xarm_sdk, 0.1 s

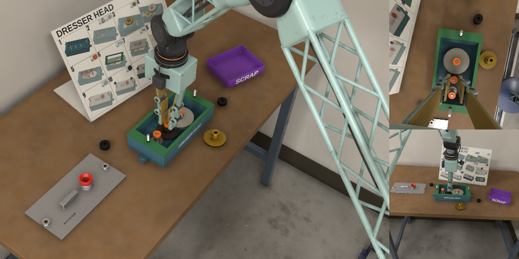R 834 -287 80, 0 0 -100, -100 -1 0, 23. Camera 202 599 1249, 35 -57 -74, -81 -58 7
arm.set_servo_cartesian([834.3, -286.8, 79.7, -179.9, -0.2, -89.2])
arm.set_gripper_position(109)

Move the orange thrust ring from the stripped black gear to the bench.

arm.set_servo_cartesian([834.9, -286.4, 91.7, -179.9, -0.2, -89.2])
arm.set_gripper_position(70)
